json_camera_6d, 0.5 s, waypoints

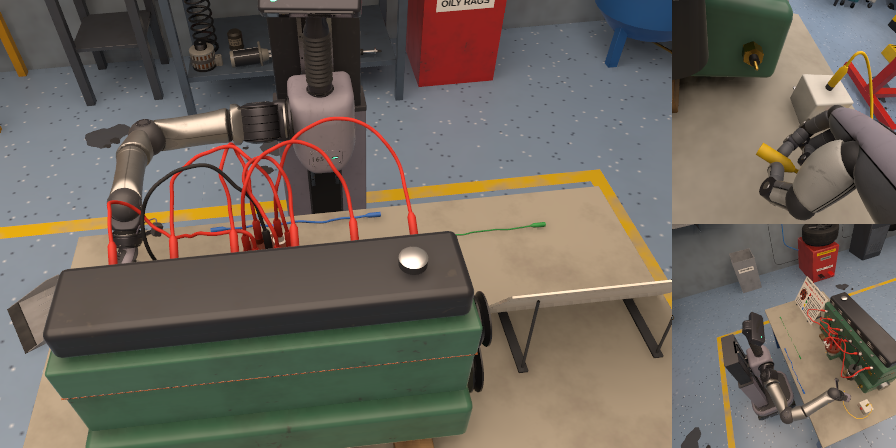R -410 152 1308, 45 70 55, -60 70 -40, 2, tips 15 28 90, 15 47 92, 6 38 53, -8 36 48. Base. Camera 1102, -4 -69 -72
{"arm": {"position": [-0.410, 0.152, 1.308], "rotation": [0.661, 0.146, -0.736, -0.597, 0.697, -0.397], "gripper": 0.002, "thumb": [0.015, 0.028, 0.090], "index": [0.015, 0.047, 0.092], "middle": [0.006, 0.038, 0.053], "ring": [-0.008, 0.036, 0.048]}, "base": [0.000, 0.000, 0.000]}

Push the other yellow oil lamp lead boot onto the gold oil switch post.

{"arm": {"position": [-0.406, 0.173, 1.281], "rotation": [0.284, 0.328, -0.901, -0.822, 0.567, -0.052], "gripper": 0.001, "thumb": [0.016, 0.035, 0.087], "index": [0.016, 0.040, 0.088], "middle": [0.006, 0.038, 0.053], "ring": [-0.008, 0.036, 0.047]}, "base": [0.000, 0.000, 0.000]}
